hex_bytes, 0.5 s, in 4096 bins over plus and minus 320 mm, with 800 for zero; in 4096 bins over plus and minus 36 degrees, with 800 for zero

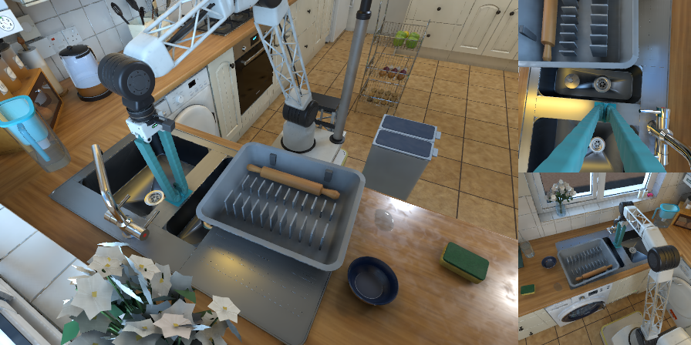R -312 693 566, 0 100 0, -52 0 -86, 6. Camera 1633, -4 74 68, 100 5 0

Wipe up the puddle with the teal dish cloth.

800800800800800800FEA
